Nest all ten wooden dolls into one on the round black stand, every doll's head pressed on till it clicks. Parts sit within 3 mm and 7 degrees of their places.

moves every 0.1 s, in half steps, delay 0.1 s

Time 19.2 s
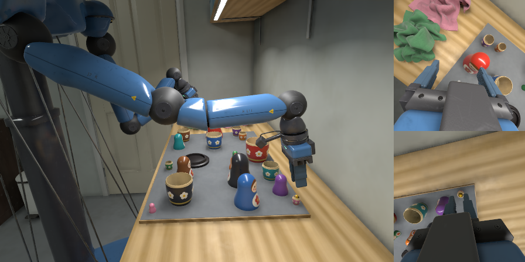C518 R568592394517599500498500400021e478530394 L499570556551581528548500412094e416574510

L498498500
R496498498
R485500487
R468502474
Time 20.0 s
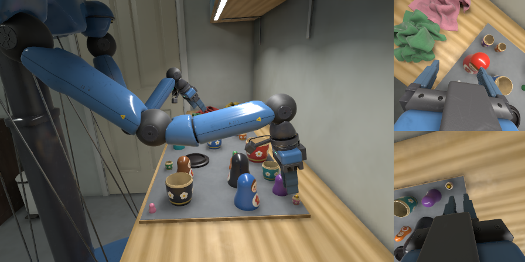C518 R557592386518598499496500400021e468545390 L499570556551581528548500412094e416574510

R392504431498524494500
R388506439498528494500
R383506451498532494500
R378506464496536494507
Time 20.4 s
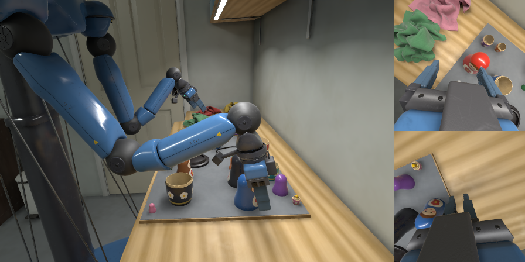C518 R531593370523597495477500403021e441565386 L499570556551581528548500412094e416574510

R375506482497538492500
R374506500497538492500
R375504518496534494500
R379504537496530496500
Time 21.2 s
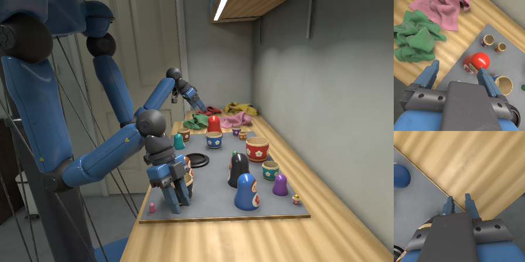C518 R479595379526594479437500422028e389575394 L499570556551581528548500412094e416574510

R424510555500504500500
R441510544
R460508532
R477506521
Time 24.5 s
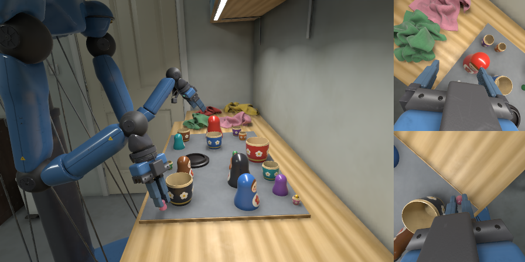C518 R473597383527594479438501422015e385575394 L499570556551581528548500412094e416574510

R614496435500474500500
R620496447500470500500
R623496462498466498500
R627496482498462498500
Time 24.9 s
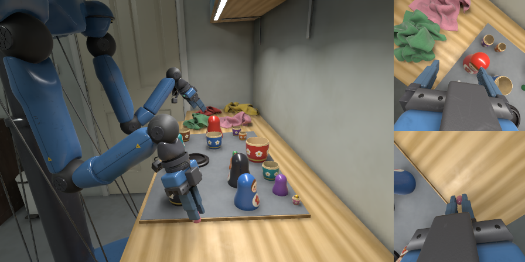C518 R502596367530594485456500410015e416574390 L499570556551581528548500412094e416574510

R630496502500462500500
R629494522500464500500
R626496540500466498500
R621496558500470498500
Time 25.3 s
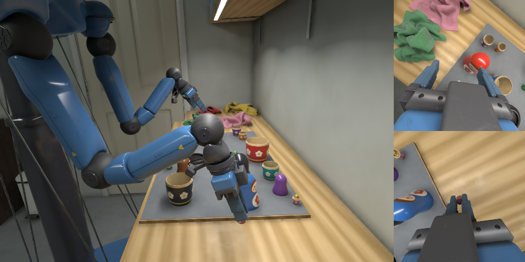C518 R526595367533594493479500402015e434569387 L499570556551581528548500412094e416574510

R614496569500476498500
R605498577500484498500
R597498576500490498500
R582498569
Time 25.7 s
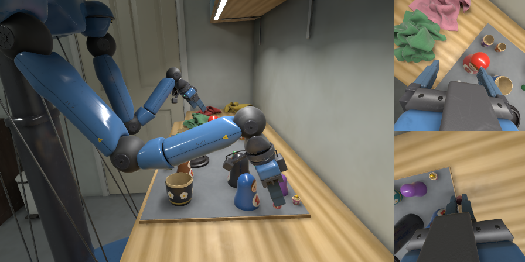C518 R551594380534594499497500400015e454558389 L499570556551581528548500412094e416574510

R562498558
R543500543
R526500528
R513500517
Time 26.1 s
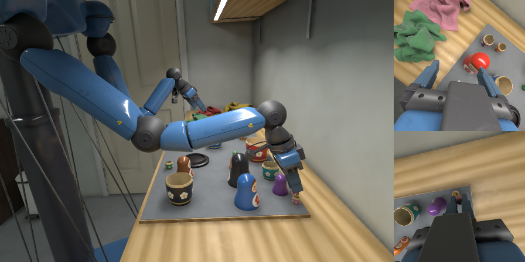C518 R566594392534594499498500400015e466547393 L499570556551581528548500412094e416574510

R507500508
hold
hold
hold
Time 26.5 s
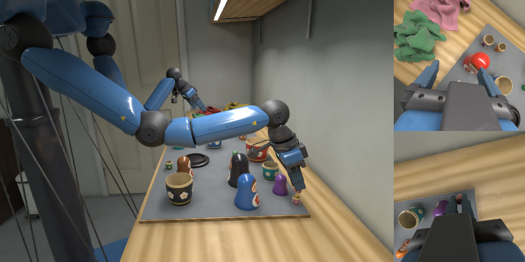C518 R568594394535594499499500400015e468545394 L499570556551581528548500412094e416574510

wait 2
R498512500
R498526500
R498530500
R500526500
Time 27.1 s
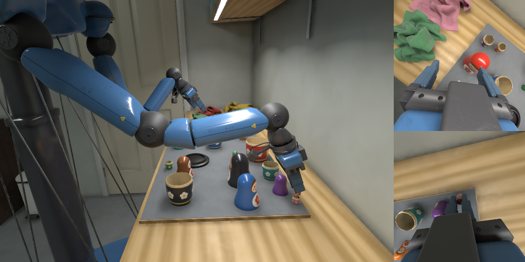C518 R568598394534594499499500400015e468545394 L499570556551581528548500412094e416574510

R500524502
R500520502
R498520500
R498520500
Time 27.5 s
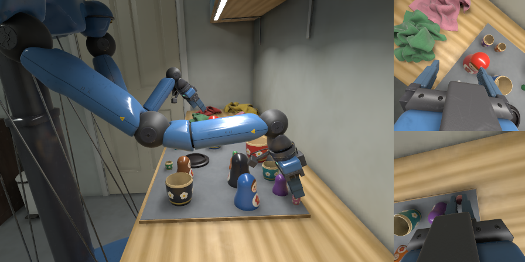C518 R568600394536593499498500400015e468545394 L499570556551581528548500412094e416574510

hold
hold
R498502502
R496482504
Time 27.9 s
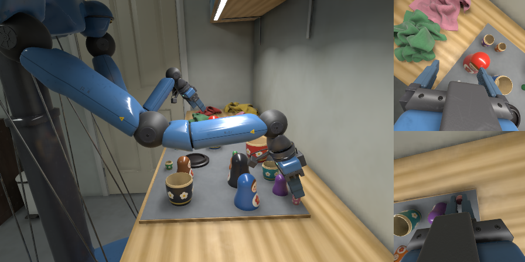C518 R568600394536593499499500400015e467545394 L499570556551581528548500412094e416574510

R491446511
R481414523500498502500
R459410548500496502500
R439420570500494500500
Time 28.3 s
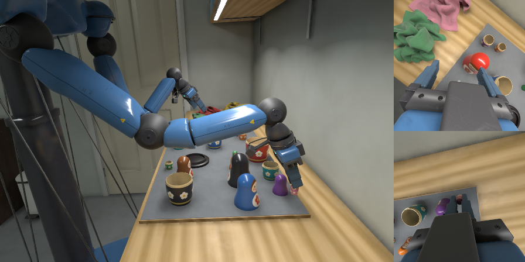C518 R565588398534594500500500400015e465548397 L499570556551581528548500412094e416574510

R424436585500488500500
R418448591500482502500
R414456591500476502500
R408460588500472500500
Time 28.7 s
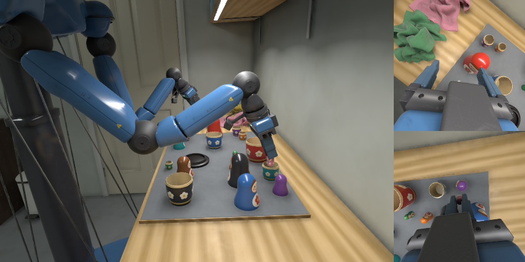C518 R549574416534594503510500401015e456555404 L499570556551581528548500412094e416574510

R402474588500470500500
R397494584500468502500
R393516577500464502500
R389530571502464500500
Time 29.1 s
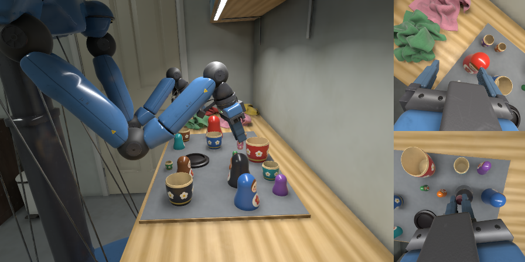C518 R530570433534594510529499404015e448561408 L499570556551581528548500412094e416574510

R386538565502468500500
R382540557500470500500
R381538551500472502500
R379538546500476502500
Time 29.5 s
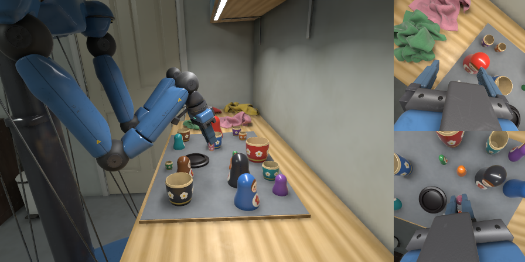C518 R502578448530594518554499416015e425571408 L499570556551581528548500412094e416574510

R379538540500484500500
R386536535502488500500
R400530526
R421524519
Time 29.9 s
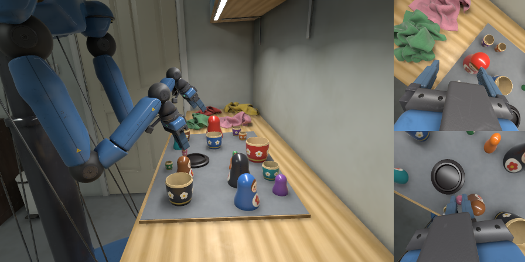C518 R477586456528593522563499422015e407575401 L499570556551581528548500412094e416574510

R445518515
R465510510
R480506505
R492504501
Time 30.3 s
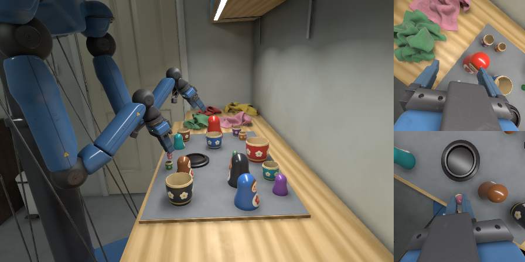C518 R466589459528593522563500423015e402576397 L499570556551581528548500412094e416574510

hold
R498500500
hold
hold
hold
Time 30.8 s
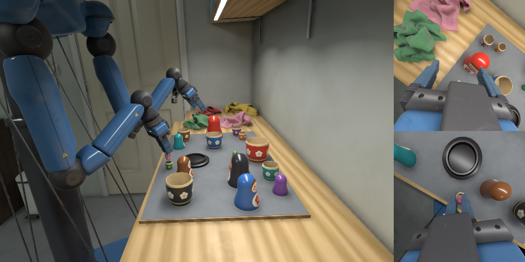C518 R466590459527594522563500423015e402576397 L499570556551581528548500412094e416574510

R500512500
R500526500
R500534500
R500536500
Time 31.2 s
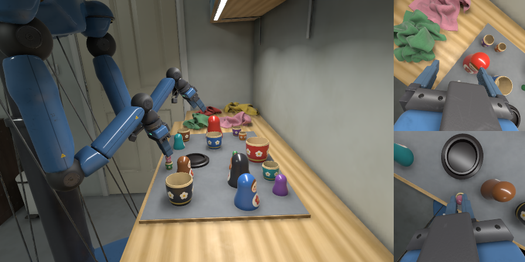C518 R466593459527594522563500423015e401576396 L499570556551581528548500412094e416574510

R500532500
R500522500
R500510500
R500502500500500500513
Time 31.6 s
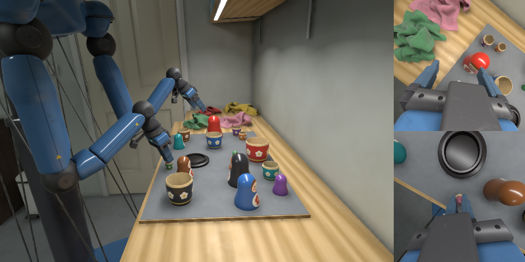C518 R466600459527594522563500423015e398576393 L499570556551581528548500412094e416574510

hold
hold
hold
hold
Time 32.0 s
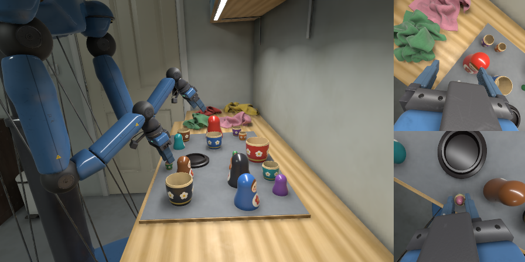C518 R466600459527594522563500423028e399576393 L499570556551581528548500412094e416574510

hold
R500484498 L507502486
R500466494 L514506469
R505450476 L523512445500506502500
R511444453500504500500 L533516424498512504500
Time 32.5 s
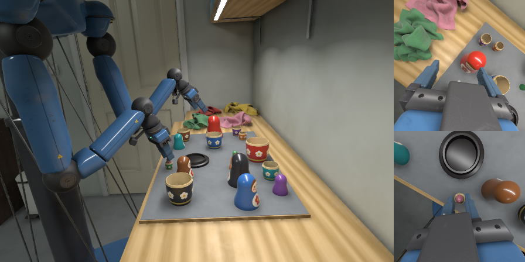C518 R466595458527594522563500423028e399576394 L501571551551581528548500412094e416575509

R519452419500512498500 L542520402498520508500
R527466393502520496500 L547524389495530512500
R530476380504530494500 L547526383495538514500
R530482376502540494500 L547528383495540516460
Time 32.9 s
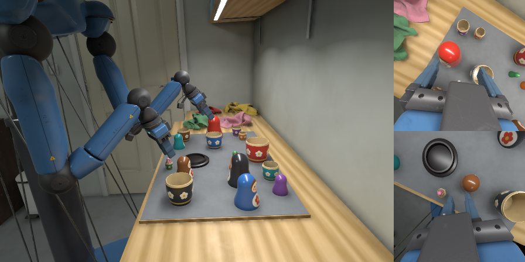C518 R472584436533592520551501414028e395576392 L512577526548586514527501404094e420574506

R532482378502546492500 L547530383495542516460
R532482380503550490500 L547530385497544516460
R529484384501552488500 L547532387499540516460
R529484388499552488500 L547532389499534514460
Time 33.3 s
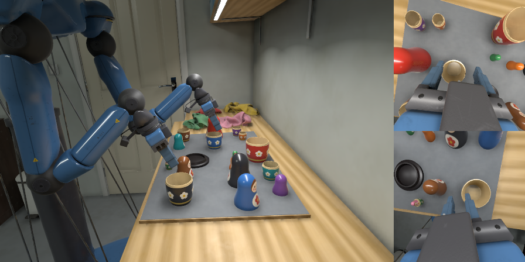C518 R478581410544589509518501402028e389575392 L522584501539592500497501400060e431571502

R529484388499550490500 L545534393499526510500
R527484385499550490500 L542536402500518506500
R528484381497552488500 L535532420500510504500
R528482376497550488500 L528526438
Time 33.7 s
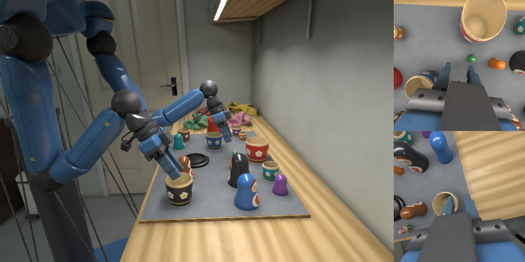C518 R484577385551586490481500402028e391576395 L531592480533594495482501402034e439567495

R528482374497546490500 L519518457498502498500
R528482372497542492500 L512510475
R528482374496532494500 L507504486
R528482379496522496500 L504502494
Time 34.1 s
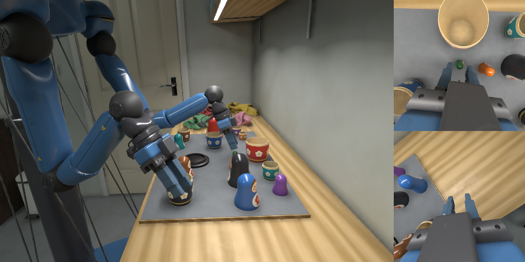C518 R489574361551582475455501411028e399576394 L534594473534594494481500402034e441567493

R525484395496512498500
R519488415
R514490441
R508492462
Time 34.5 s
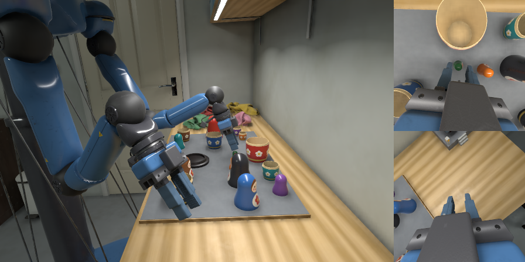C518 R494571340550581470449500414028e411575388 L534595473534594494481500402034e441566493

R503496482
hold
R500500500
hold
L500502500
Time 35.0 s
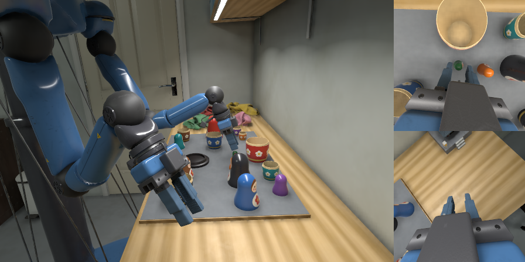C518 R495570336550581470449500414028e413574386 L534595473534594494481500402034e441566493

L500510500
L498520500
L498528500
L500532500
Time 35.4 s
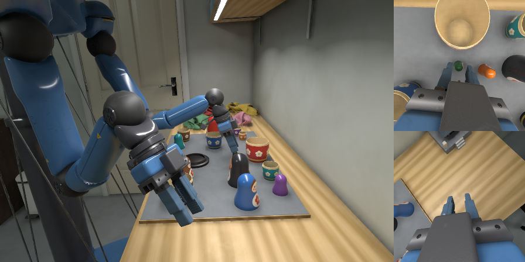C518 R495570336550581470449500414028e413574386 L534599473534594494481500402034e440567493

L500528500
L498522500
L500510500
hold
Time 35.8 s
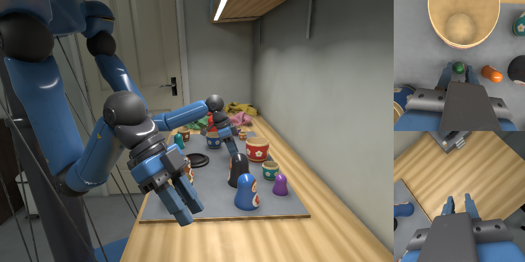C518 R495570336550581470449500414028e413574386 L534603473534594494481500402034e439568494

hold
L500500500500500500466
hold
hold
hold
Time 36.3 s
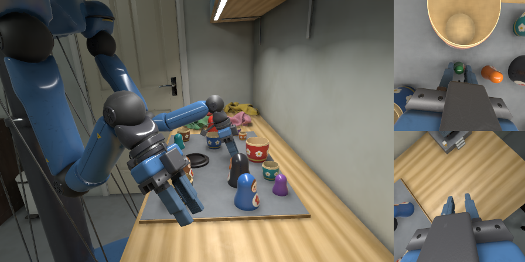C518 R495570336550581470449500414028e413574386 L534603473534594494481500402022e439568494

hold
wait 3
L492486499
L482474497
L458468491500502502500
